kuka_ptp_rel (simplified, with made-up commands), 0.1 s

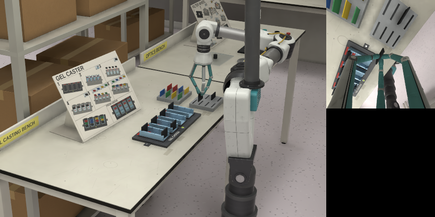R joints 84 112 -68 121 -79 99 22, 264 -475 999, 0 2 -100, -98 20 0, 0, tips 0 -8 198, 4 4 198, -3 4 199. Torso joints 311. Base. Camera -172 1802 1953, 24 -88 -41, -96 -27 1

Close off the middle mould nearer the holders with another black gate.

PTP_REL {A1 -0.21, A2 -2.85, A3 0.60, A4 1.40, A5 0.45, A6 0.00, A7 4.28}
GRIP(40.1)
